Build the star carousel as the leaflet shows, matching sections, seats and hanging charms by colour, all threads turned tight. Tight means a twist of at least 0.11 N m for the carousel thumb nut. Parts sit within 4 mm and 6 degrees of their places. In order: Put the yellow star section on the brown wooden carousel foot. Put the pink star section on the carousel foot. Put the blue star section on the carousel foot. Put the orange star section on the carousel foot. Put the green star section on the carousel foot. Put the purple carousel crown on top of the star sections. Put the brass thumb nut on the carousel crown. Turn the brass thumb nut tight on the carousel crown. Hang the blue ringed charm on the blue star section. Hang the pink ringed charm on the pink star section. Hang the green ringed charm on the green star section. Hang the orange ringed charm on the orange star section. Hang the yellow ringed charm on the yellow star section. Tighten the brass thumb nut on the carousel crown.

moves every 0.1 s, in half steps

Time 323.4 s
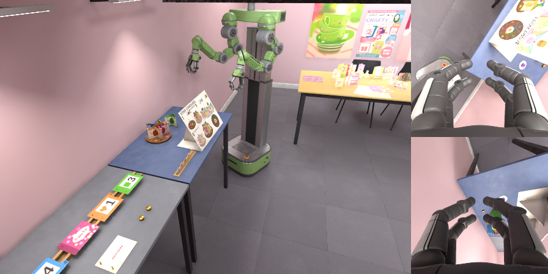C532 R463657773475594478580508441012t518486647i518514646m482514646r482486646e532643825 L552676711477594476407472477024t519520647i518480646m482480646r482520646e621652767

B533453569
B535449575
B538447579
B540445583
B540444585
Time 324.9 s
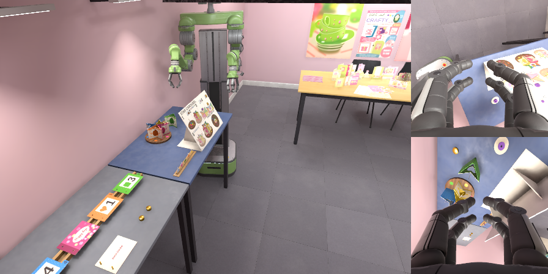C532 R439658689496594467599508509012t518486647i518514646m482514646r482486646e457643773 L547676701499594467445472421024t519520647i518480646m482480646r482520646e561652790

B503493510
hold
hold
hold
hold
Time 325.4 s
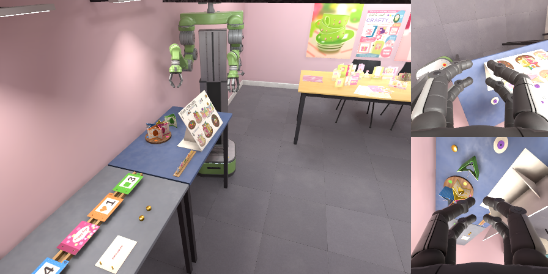C532 R440657689496594467599508510012t518486647i518514646m482514646r482486646e456643771 L548676702499594467446472421024t519520647i518480646m482480646r482520646e560652790

hold
hold
hold
hold
hold
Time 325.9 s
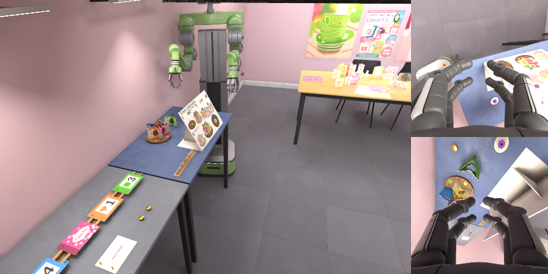C532 R440658688496594467599508510012t518486647i518514646m482514646r482486646e456643771 L548676701499594467446472421024t519520647i518480646m482480646r482520646e560652790

hold
R483528496505476509500
R464554487510450517500
R459560484515438518500
R463550483517438518500
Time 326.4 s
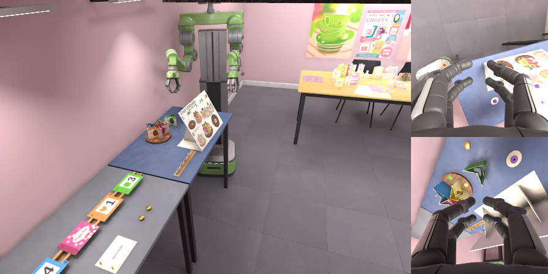C532 R434667686496596473589515543012t518486646i518514646m482514646r482486646e454644769 L548676701499594467446472421024t519520647i518480646m482480646r482520646e560652790

R469540484520438515500
R474532486522440511500
R478524487521440507500
R480520487521438505500
R482518486523438503500
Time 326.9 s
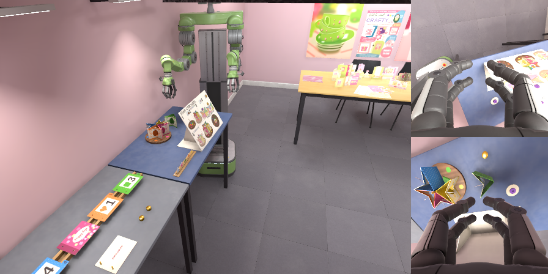C532 R427675682499600492552508585012t518486646i518514646m482514646r482486646e450637759 L548676701499594467446472421024t519520647i518480646m482480646r482520646e560652790

R482516488522442501500
R489510494514462500500
hold
hold
hold
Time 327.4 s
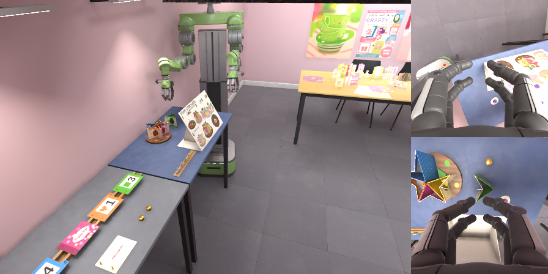C532 R425677681500600500532500595012t518486646i518514646m482514646r482486646e448631753 L548676701499594467446472421024t519520647i518480646m482480646r482520646e560652790

hold
hold
R500504500 L500504500
R500514500e500512500 L500514500e500514498
R500528502e500526500 L500528502e500528500
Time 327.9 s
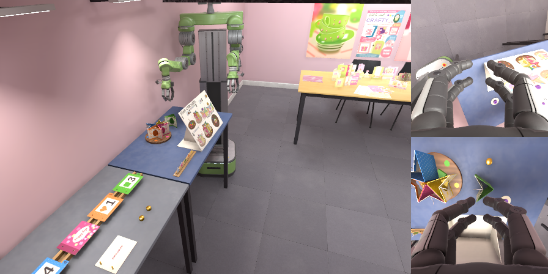C532 R425680681500600500532500595012t518486646i518514646m482514646r482486646e448632753 L548678701499595467446472421024t519520647i518480646m482480646r482520646e560653790

R500542502e500540500 L501542504e500540502
R500550502e500548500 L500550502e500546502
R502550502e500550500 L502550502e500548500
R502546502e500548500 L502546502e500548498
R500544502e500548500 L500546502e500548498
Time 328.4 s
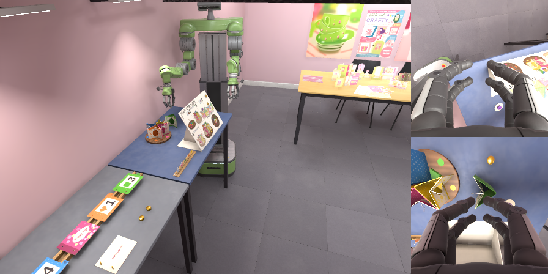C532 R425692681500600500532500595012t518486646i518514646m482514646r482486646e448644753 L548690701499594467446472421024t519520647i518480646m482480646r482520646e560664790

R500544502e498546500 L500544502e500548498
R501544504e500546500 L500544502e500546498
R500542502e500544500 L500542502e500544498
R500540502e500544500 L500542502e500544498
R500534502e500538498 L500534502e499540496
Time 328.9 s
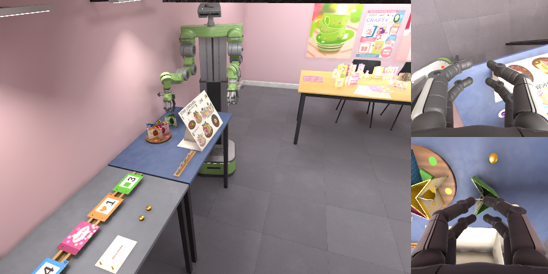C532 R425704681500600500532500595012t518486646i518514646m482514646r482486646e448656753 L548702701499594467446472421024t519520647i518480646m482480646r482520646e560676790

R502520502e500526498 L500520502e499528496
hold
R500498502
hold
hold
hold
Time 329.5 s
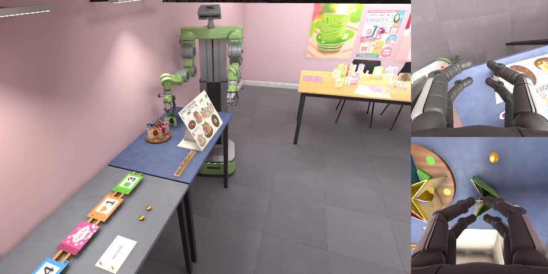C532 R425705681500600500532500595012t518486646i518514646m482514646r482486646e448659753 L548704701499594467446472421024t519520647i518480646m482480646r482520646e560680790

R500518502
R498534502
R500538502500498498500
R498532500
R500526502
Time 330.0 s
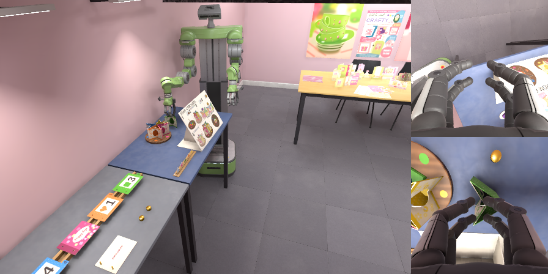C532 R425712681501600500531500595012t518486646i518514646m482514646r482486646e448663753 L548704701499594467446472421024t519520647i518480646m482480646r482520646e560680790

R500520502
hold
hold
R500504502
Ri500501501m500501501
Rt500503500r500502500
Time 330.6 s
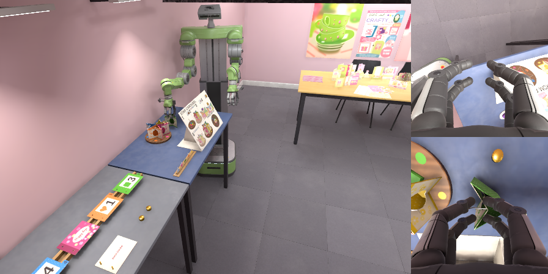C532 R425714681501600500531500595012t518486646i518514646m482514646r482486646e448664753 L548704701499594467446472421024t519520647i518480646m482480646r482520646e560680790

R501504504t500505500r500504500
hold
R503504506t500505500m500501500r500504500
R503504506t500505500r500504500
R503504506t500505500r500504500
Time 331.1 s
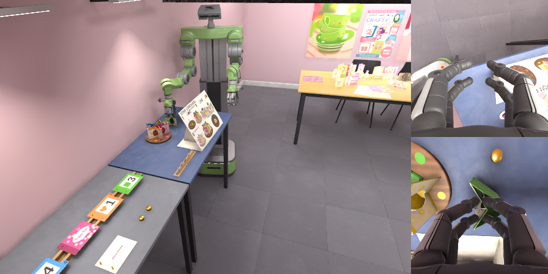C532 R425714681500600500531500595003t518493647i518512646m482513646r482491646e448664753 L548704701499594467446472421024t519520647i518480646m482480646r482520646e560680790

R503504506r500504500
Rt500501500i500501501m500502501r500502500
R501504504t500503498i500496498m500496499r500504498
Rt500506497i500490497m500491497r500508496
Rt500508495i500488495m500488495r500511494
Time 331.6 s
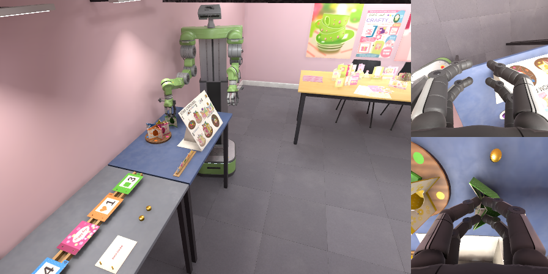C532 R425715681501600500531500595000t518496646i518511645m482511645r482495645e448664754 L548704701499594467446472421024t519520647i518480646m482480646r482520646e560680790

R500500502t500508496
R498478502498504500500m500491496
R494454501498510502500t500507497r500509496
R482430499496528503500
R469418494493548505500
